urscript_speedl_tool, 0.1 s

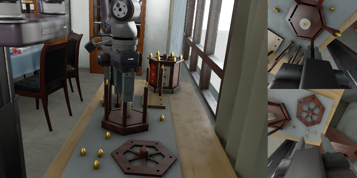R -19 237 648, 1 100 0, 37 0 -93, 58. L -81 303 954, -1 100 1, -90 0 -44, 15. Base. Camera 471, 1 32 95, 100 -4 0

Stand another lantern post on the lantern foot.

speedl(in_tool([0.000, 0.000, 0.000, 0.00, 0.00, 0.00]), a=5) # right
rq_move(98) # right
speedl(in_tool([0.000, 0.000, 0.000, 0.00, 0.00, 0.00]), a=5) # left
rq_move(236) # left
set_base([0.000, 0.000, 0.00])
